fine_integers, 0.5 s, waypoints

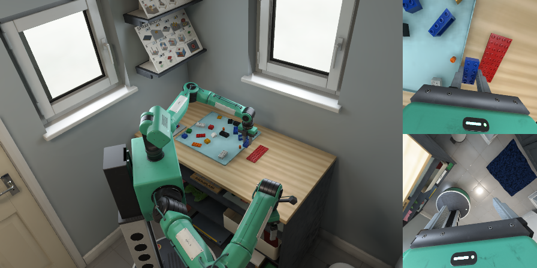R 448 -366 271, 0 0 -100, 0 -100 0, 110. L 604 366 81, -1 1 -100, 67 -74 -1, 30. Base. Camera 123 -1094 1374, 11 78 -62, 98 -20 -8
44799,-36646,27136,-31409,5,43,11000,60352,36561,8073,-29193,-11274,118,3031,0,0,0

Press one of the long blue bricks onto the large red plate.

44679,-36615,27155,-31409,7,18,11000,63559,32728,3764,-29672,-10005,11,1761,-8,3,3
